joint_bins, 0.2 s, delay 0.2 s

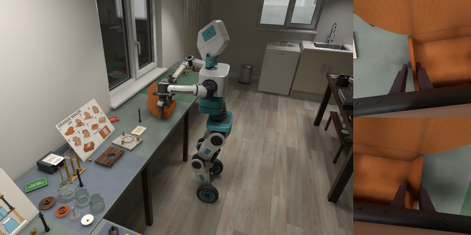R joints 93 32 -113 105 -102 67 -101, 458 -130 36, 14 -1 -99, -3 -100 0, 28. L joints 96 22 -117 99 -97 62 -103, 466 84 34, 14 -1 -99, -4 -100 0, 28. Torso joints 354. Base. Camera -145 1741 1064, 23 -83 -51, -96 -27 1

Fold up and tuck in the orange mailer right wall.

138 134 133 132 139 136 122 55 138 128 133 130 140 135 125 56 128 128 128 128
